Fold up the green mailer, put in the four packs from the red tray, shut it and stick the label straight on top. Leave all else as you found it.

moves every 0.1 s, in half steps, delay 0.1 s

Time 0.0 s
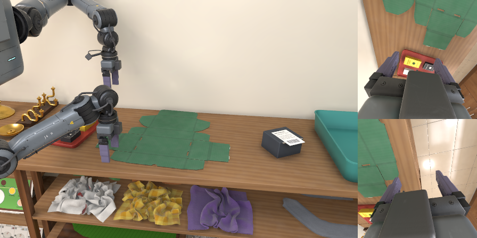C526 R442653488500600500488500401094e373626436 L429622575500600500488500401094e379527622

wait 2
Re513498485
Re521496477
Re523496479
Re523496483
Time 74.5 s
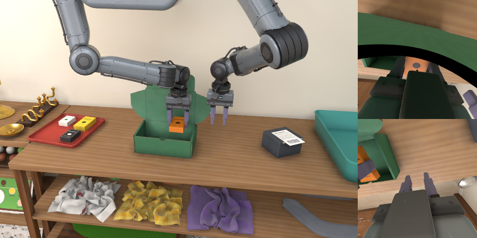C526 R541636518500600500599500484034e567545444 L503648536500600500599500483057e422573512

Le483504513
L500500500e485502513
L500510500e490500506
L500524500e500500498
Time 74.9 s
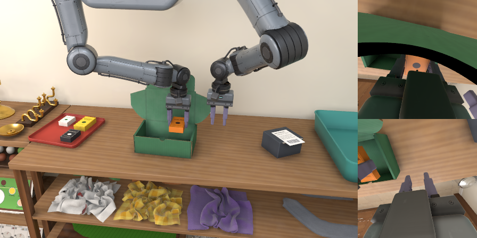C526 R541636518500600500599500484034e567545444 L503649536500600500598500483057e419574515

L500548500
L502568500
L500574500
L500568500
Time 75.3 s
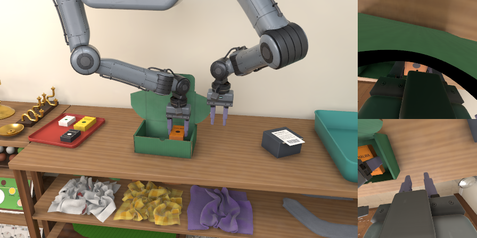C526 R541636518500600500599500484034e567545444 L503663536500600500598500483057e424573513

L500550500
L500532500500500498512
L500516500
L498506500
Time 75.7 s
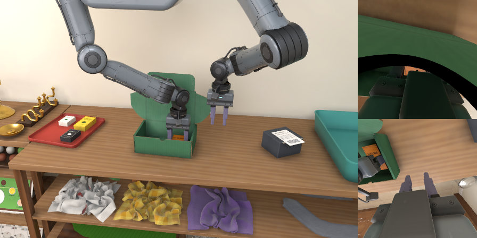C526 R541636518500600500599500484034e567545444 L502671536500600499599500483060e428572512

hold
L500502500
hold
L500500500
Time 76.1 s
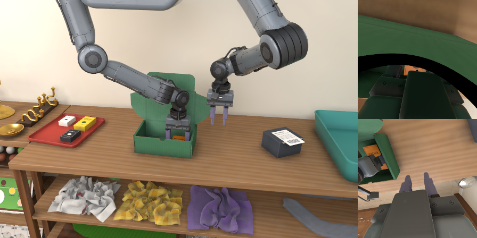C526 R541636518500600500599500484034e567545444 L503671536500600500599500483069e428572512

hold
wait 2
L500480500
L500456500
L500430500
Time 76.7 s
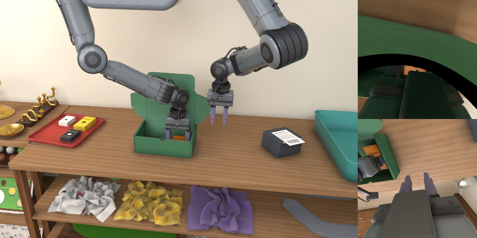C526 R541636518500600500599500484034e567545444 L503668536500600500598500483069e425573512

L496410500
L480410503
L458424508500500502503
L428456511
